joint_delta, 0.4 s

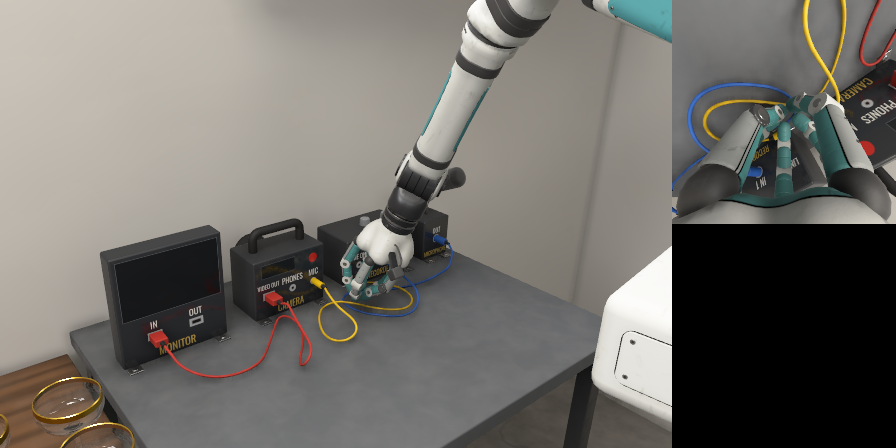R joints 17 64 86 -131 -19 122, 698 -127 36, 35 15 -92, 93 -10 34, 14, tips 0 -7 147, 18 -6 146, 11 15 147, -11 15 146, -13 -3 147. Torso joints 811. Base. Camera 34 603 573, 66 -65 -38, -70 -71 1

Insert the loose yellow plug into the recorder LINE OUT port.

R502483513491496507500t500500500i500500500m500500500r500500500l501499500 B500500500
